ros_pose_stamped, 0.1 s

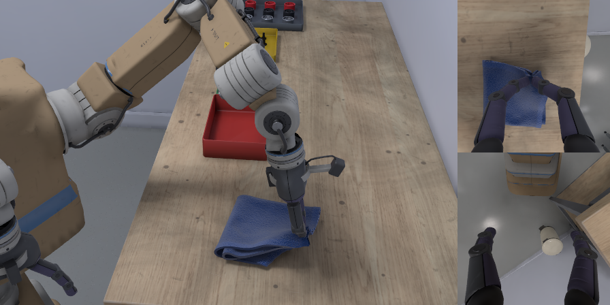R 283 22 968, 0 0 -100, 0 100 0, 126, tips 0 -74 146, 0 74 147. L 417 460 972, 18 15 -97, 71 -71 2, 1, tips 0 3 145, 0 -14 146. Camera 851 -51 1603, -63 51 -58, 63 78 0
right_pose: {position: {x: 0.2830, y: 0.0219, z: 0.9676}, orientation: {x: 0.000, y: -1.000, z: 0.001, w: 0.001}}
right_gripper: {position: 0.1261}
right_thumb: {thumb_x: 0.0000, thumb_y: -0.0744, thumb_z: 0.1461}
right_index: {index_x: 0.0000, index_y: 0.0736, index_z: 0.1467}
left_pose: {position: {x: 0.4175, y: 0.4599, z: 0.9722}, orientation: {x: -0.918, y: -0.380, z: -0.111, w: 0.036}}
left_gripper: {position: 0.0005}
left_thumb: {thumb_x: 0.0000, thumb_y: 0.0034, thumb_z: 0.1447}
left_index: {index_x: 0.0000, index_y: -0.0137, index_z: 0.1456}

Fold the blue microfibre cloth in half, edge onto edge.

right_pose: {position: {x: 0.2833, y: 0.0220, z: 0.9674}, orientation: {x: 0.000, y: -1.000, z: 0.001, w: 0.001}}
left_pose: {position: {x: 0.4154, y: 0.4577, z: 0.9794}, orientation: {x: -0.916, y: -0.381, z: -0.124, w: 0.028}}
left_gripper: {position: 0.0004}
left_thumb: {thumb_x: 0.0000, thumb_y: -0.0243, thumb_z: 0.1253}
left_index: {index_x: 0.0000, index_y: 0.0281, index_z: 0.1174}
